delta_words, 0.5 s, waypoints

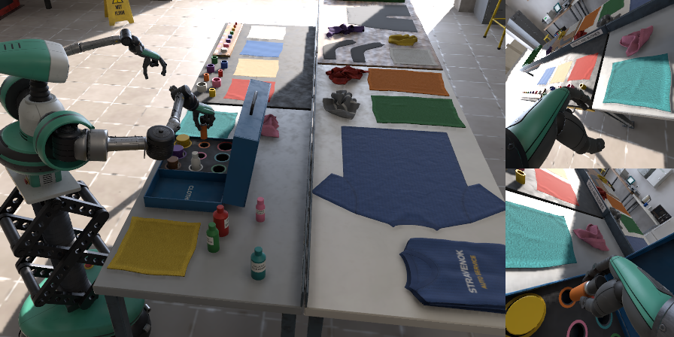R -211 1067 1804, -1 100 1, 79 0 61, 22, tips 14 26 124, 24 63 126, 6 62 125, -10 43 56, -22 42 51. L -459 962 2101, 0 100 0, -86 0 -52, 66, tips 15 -6 125, 23 -88 126, 6 -87 126, -10 -40 66, -22 -39 59. Base. Camera 2002, 0 58 81, 100 0 0

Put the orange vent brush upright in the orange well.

R down 14 tipaway 0 close 15t502516496i498490497m500494498r500500500l500500500 L right 0 open 1t500500500i500500500m500500500r500500500l500500500 B500500500
